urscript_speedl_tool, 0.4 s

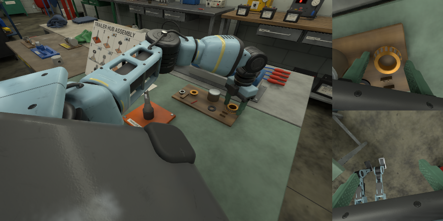R 402 127 -237, 0 100 0, 39 0 -92, 110. L 285 415 486, -1 100 0, 39 0 -92, 65. Base. Head 67 42. Camera 441, 0 67 74, 100 0 0

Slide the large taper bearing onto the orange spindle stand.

speedl(in_tool([0.000, 0.000, 0.000, 0.00, 0.00, 0.00]), a=5) # right
rq_move(0) # right
speedl(in_tool([0.000, 0.000, 0.014, 0.00, 0.00, 0.00]), a=5) # left
rq_move(105) # left
set_base([0.000, 0.000, 0.000])
set_head([0.00, 0.00])
